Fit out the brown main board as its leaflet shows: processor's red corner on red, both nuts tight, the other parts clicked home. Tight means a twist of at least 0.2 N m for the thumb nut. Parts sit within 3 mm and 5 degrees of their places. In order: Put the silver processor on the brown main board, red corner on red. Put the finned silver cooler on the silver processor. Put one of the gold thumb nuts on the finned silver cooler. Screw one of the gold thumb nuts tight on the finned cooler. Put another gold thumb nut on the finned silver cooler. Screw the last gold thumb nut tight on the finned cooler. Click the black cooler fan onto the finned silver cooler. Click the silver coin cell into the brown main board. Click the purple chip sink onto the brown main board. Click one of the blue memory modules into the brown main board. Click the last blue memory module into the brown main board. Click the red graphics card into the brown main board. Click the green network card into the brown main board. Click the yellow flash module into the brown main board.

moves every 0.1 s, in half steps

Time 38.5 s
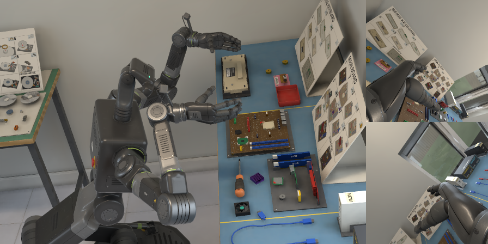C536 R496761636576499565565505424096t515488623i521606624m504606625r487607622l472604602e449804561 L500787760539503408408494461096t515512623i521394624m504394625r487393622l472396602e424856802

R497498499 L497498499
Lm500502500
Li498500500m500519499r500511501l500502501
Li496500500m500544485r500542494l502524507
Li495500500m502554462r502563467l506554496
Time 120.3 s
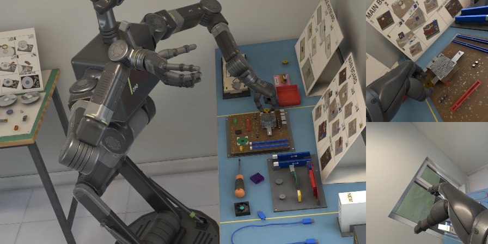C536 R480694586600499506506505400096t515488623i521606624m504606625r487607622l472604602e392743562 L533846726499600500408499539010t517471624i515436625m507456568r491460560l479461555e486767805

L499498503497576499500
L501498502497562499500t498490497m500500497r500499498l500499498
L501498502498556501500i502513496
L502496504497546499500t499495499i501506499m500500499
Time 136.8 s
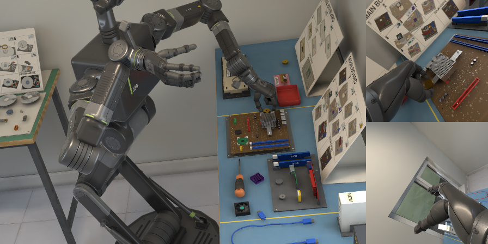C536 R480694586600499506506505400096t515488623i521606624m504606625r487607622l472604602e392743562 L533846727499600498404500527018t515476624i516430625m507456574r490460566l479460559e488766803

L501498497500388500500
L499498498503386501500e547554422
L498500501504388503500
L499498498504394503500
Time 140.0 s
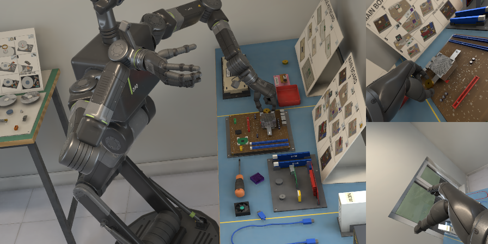C536 R480694586600499506506505400096t515488623i521606624m504606625r487607622l472604602e392743563 L533846727500600499405500530017t516476625i516431625m506456572r491460562l479462557e488765803

L501498497500390500500m500500502r499500502l500500502
L502498499501386502500r499500502
L499500498501386502500r500500502
L497500499504392503500m500500501r500500502l500499501e538548418
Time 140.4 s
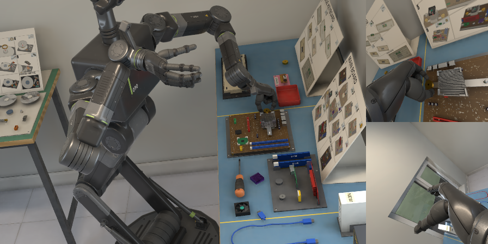C536 R480695586600499506506505400096t515488623i521606624m504606625r487607622l472604602e392743563 L533846726501600498412499453017t515476625i515431625m506457574r490460564l479462559e496775790

L497500499504408503500t500495500i500504500
L497498499504438503500t500494500i500505500
L497500499501468502500t500497500i500505500
L498500501501494502500t500497499i500502499
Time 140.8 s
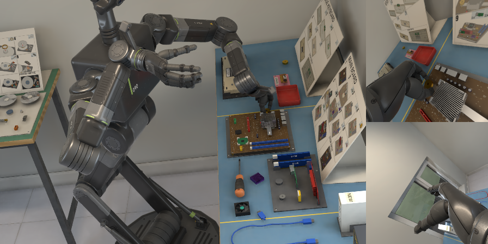C536 R480695586600499506506505400096t515488623i521606624m504606625r487607622l472604602e392743563 L533846726500600499442500418013t515472625i515434626m506457574r490460565l479461559e500781780

L499500503500520500500t501493498i501506498m500500499r500499499l500500499
L499498503500552500500t501488497i502510497m500500497r500500497l500500497e493474533
L499498503500578500500t501487496i502512497l501500497
L501498502500598500500t500486496i502512497m500500497r500500497
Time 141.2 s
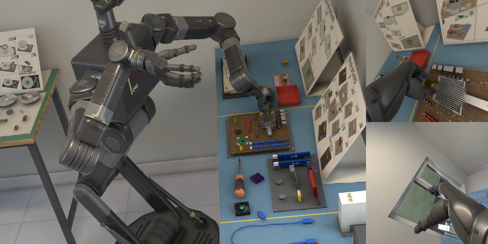C536 R480695586600499506506505400096t515488623i521606624m504606625r487607622l472604602e392743562 L533846726500600499421500439011t516471624i516436625m506457572r490460563l479461557e498777786

L501498502499612498500t500485496m500500497r500500497l501499498
L499498503499616498500m500500497l500500498
L499498503497614499500m500500497r500500497l500500498e456442569
L501498502497608499500m500500497l500500498
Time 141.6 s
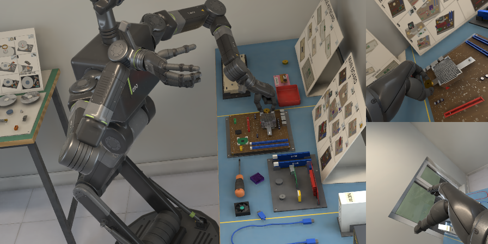C536 R480694586600499506506505400096t515488623i521606624m504606625r487607622l472604602e392743562 L533846726500600500400500504010t516471624i516436625m507456569r490460560l479460555e490767801

L501498502497600499500
L501498502499584498500m500500497r500499498l500499498e487466518
L501498502499566498500
L501498502498554501500
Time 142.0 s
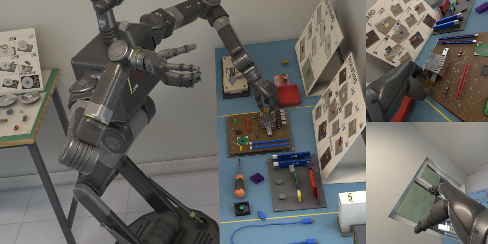C536 R480694586600499506506505400096t515488623i521606624m504606625r487607622l472604602e392743563 L533846726500600500426500567010t516471624i516435625m507456565r490459557l479459552e487760806

L501498502498550501500t499490497i501509497m500499499r500499499
L503498501499542498500t500497499i501504499m500499500r499500500
L502498499499530498500t500501500i501500500m500500501r500500501
L502498499t499502500i500499500
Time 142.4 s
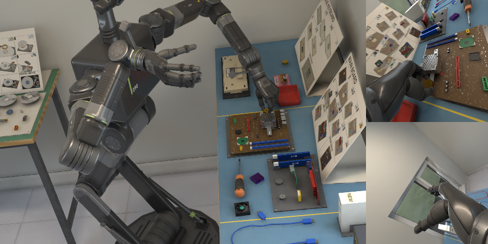C536 R480695586600499506506505400096t515488623i521606624m504606625r487607622l472604602e392743562 L533846726500600499449500586012t517471624i516434625m507456564r490459557l478459552e488757805

L502498499498506501500t499502500i500498500
Lt500502500i500498500
L499498498500500500500t500502500i500498500
Lt500503500m500500501l500501501
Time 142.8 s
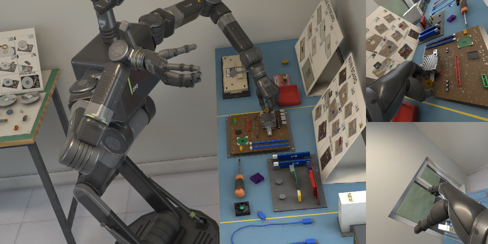C536 R480694586600499506506505400096t515488623i521606624m504606625r487607622l472604602e392743563 L533846726499600499451501587015t517474624i516432625m507456565r491459558l478459552e488757805

Lt499502500i499499500m500501505r500502503l500500503
Lm500501506l500501503
L498500501500492500500m500500504r500500502l500500503
L498500501500482500500m500500502r500500502l500500503
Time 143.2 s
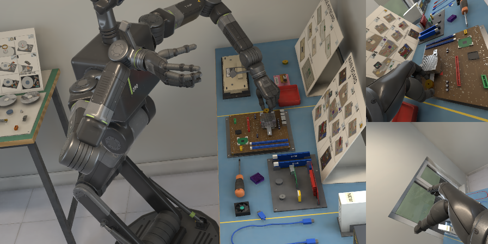C536 R480694586600499506506505400096t515488623i521606624m504606625r487607622l472604602e392743563 L533846726499600499449501586017t516476624i515431625m507457570r491461561l478460555e488757805

L498498501500468500500t499500500m500500502r500500502
L499496498500456500500m500500502r500500502
L500498500500450500500m500500502r500500502l500500502
L500498500500440500500m500499502
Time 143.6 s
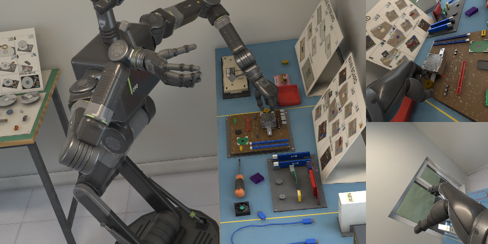C536 R480694586600499506506505400096t515488623i521606624m504606625r487607622l472604602e392743563 L533846726499600499428500569017t515476624i515431625m507457573r491461563l478460558e487760806

L500498500500424500500r499499503l501501502
L501498497500412500500
L501498497500400500500
L501498497501392502500e545544440
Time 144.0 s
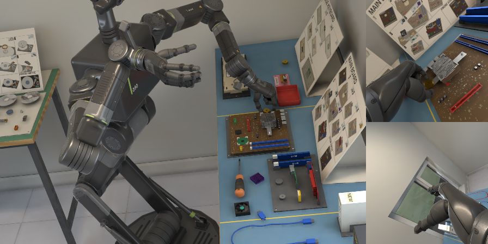C536 R480694586600499506506505400096t515488623i521606624m504606625r487607622l472604602e392743563 L533846726500600498401500516018t515476624i515431625m507456574r490460566l479461560e489766802

L499500498501386502500
L500500500503386501500
L499500498504392503500
L497500499504402503500t500497500i500503500e533538423
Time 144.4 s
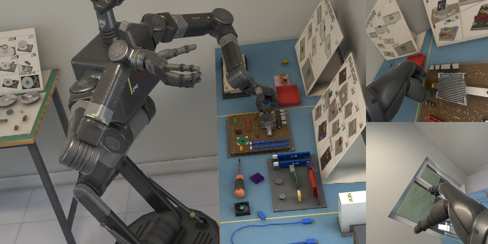C536 R480695586600499506506505400096t515488623i521606624m504606625r487607622l472604602e392743563 L533846726501600498420499440018t515476624i515431625m507456574r490460566l479461560e498776787

L497500499504430503500t500495500i500505500
L498498501501460502500t500495500i500505500
L498498501501490502500t500495500i500505500
L498498501500514500500t500496499i500504499
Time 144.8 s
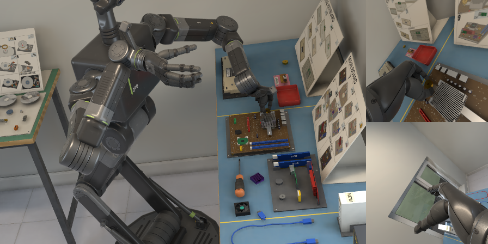C536 R480695586600499506506505400096t515488623i521606624m504606625r487607622l472604602e392743563 L533846726500600499444499417012t515472625i515435626m507456574r490460566l479461560e501780780

L498500501500546500500t501491497i501509497m500500497r500500497l500500498
L499500503500574500500t501487495i502514495l501500497
L499498503500596500500t501487496i502513496m500500497r500500497
L500498500499608498500t500486496i502513496m500500497r500500497l501499497e465448578
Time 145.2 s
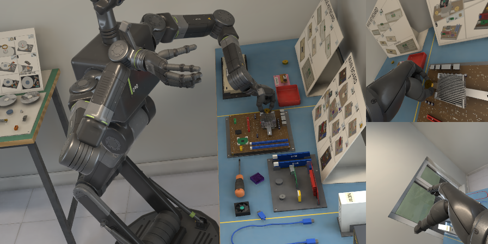C536 R480695586600499506506505400096t515488623i521606624m504606625r487607622l472604602e392743563 L533846726500600499418500443011t516472624i515436625m507456571r490460563l479461557e497775789

L498498501499614498500m500500497
L498496501497614499500t500485496m500500497r500500497l500500498
L499498503497608499500m500500497r500499497l500500498
L499498503498602501500e471456538
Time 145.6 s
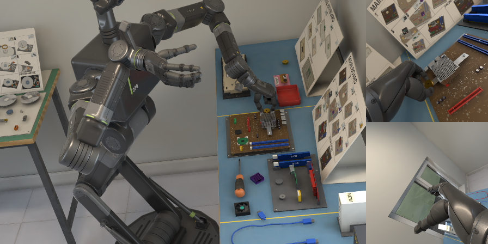C536 R480694586600499506506505400096t515488623i521606624m504606625r487607622l472604602e392743562 L533846726499600499404500528010t516471624i515436625m507456567r490460560l479460554e489765803

L499498503500588500500m500500497r500499497l500499498
L501498502497568499500
L501498502497554499500t499487497m500500497r500499498l500499498
L501498502497550499500t499489497i502512497
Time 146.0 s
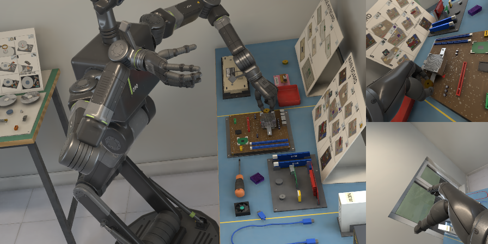C536 R480695586600499506506505400096t515488623i521606624m504606625r487607622l472604602e392743562 L533846726499600499431500573010t516470624i515436625m507456564r490459557l478459552e487759806

L503498501499542498500t500495499i501505499m500499500r500499500l501500500
L503498501500532500500t500501500i500499500m500500502r500501501l500501501
L503498501500512500500t500501500
L502498499498492501500t499502500i500499500
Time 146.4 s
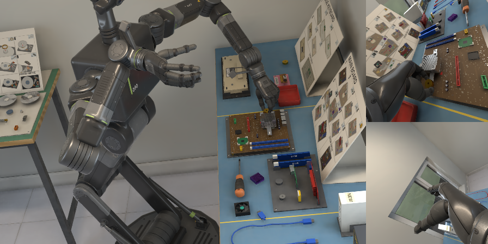C536 R480695586600499506506505400096t515488623i521606624m504606625r487607622l472604602e392743562 L533846726499600499449500586012t517472624i515434625m507456564r490459557l478459552e488757805

L500498500498474501500t499502500i500498500
L497498499501458502500
L498500501501450502500i500499500
L499498498500442500500t500501500m500501504r500500502l501501503
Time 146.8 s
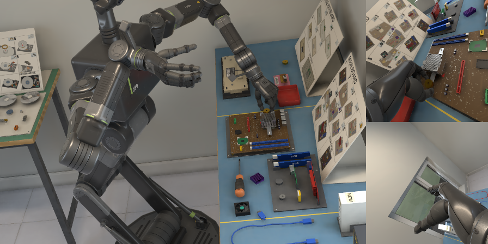C536 R480694586600499506506505400096t515488623i521606624m504606625r487607622l472604602e392743563 L533846727499600499429500570015t516474624i515432625m507456565r490459557l478460552e487759806

L502498499500428500500t500502500i500499500m499500506r500500506l501501504
L501498497502414499500m499500506l500500503e520526478
L501498497502402499500m500500502r500500504l500500502
L501496497500394500500m500500502l501501502
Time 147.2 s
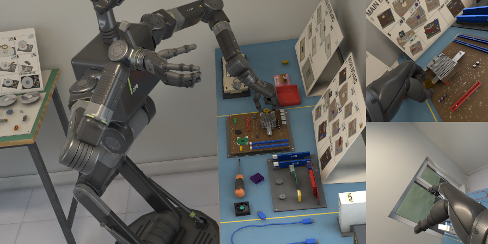C536 R480695586600499506506505400096t515488623i521606624m504606625r487607622l472604602e392743563 L533846726500600499402500519017t516475624i515430625m506457571r490460563l478460556e490765802

L499498498500386500500m500500502r500500502l501501503
L500500500503386501500r500500502e549546419
L499500498504390503500m500500502
L499498498503398501500t499499500i500502500
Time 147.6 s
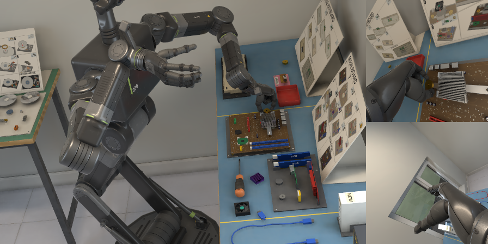C536 R480694586600499506506505400096t515488623i521606624m504606625r487607622l472604602e392743563 L533846726501600498418500443017t516476624i515430625m506457573r490460566l479461559e499774787

L497500499502426504500t499496500i500505500
L497500499502454504500i500505500
L498500501501484502500t500496500i500505500
L498500501500508500500t500498499i500503499
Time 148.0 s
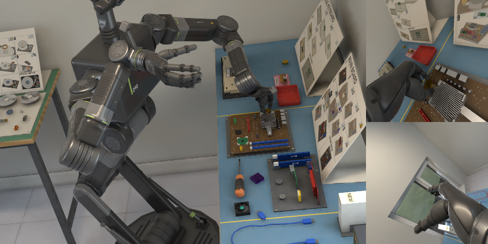C536 R480695586600499506506505400096t515488623i521606624m504606625r487607622l472604602e392743563 L533846726500600499444499417013t515473624i515434626m506457574r490460566l479461559e501779779

L499500503500540500500t501494499i501507498m500500498r500500498l500499499
L498500501500568500500t501495499i501506498m500500497r500500497l501500497e486468546
L498498501500592500500t500493499i501506499m500500497l501500497
L498498501499606498500t499492498i501507498m500500497r500500497l501500497
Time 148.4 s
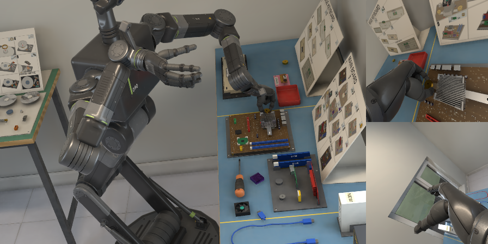C536 R480695586600499506506505400096t515488623i521606624m504606625r487607622l472604602e392743563 L533846726500600499415499448011t516472624i515436625m507457571r490460563l479461557e498774787

L499498503499614498500t499490498i501509498m500500497r500500497
L499498503499616498500t499489497i501510497m500500497l500500498
L499498503499610498500t499487497i502511497m500500497r500500497l500500498
L499500503498604501500t499486496i502513496m500500497l500500498e469452544
